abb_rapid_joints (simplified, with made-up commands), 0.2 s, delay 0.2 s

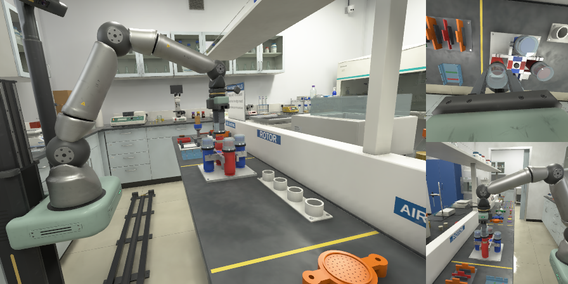R joints -8 22 4 88 -2 70 3, 560 98 171, 0 0 -100, 17 -99 0, 43. Torso joints 446. Camera 342 -735 283, 22 96 -20, 97 -23 -5
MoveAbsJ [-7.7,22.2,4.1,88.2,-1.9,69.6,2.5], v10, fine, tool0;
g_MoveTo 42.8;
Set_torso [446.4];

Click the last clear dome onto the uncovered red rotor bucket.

MoveAbsJ [-7.6,23.5,4.0,91.4,-2.0,65.1,2.5], v150, fine, tool0;
g_MoveTo 27.9;
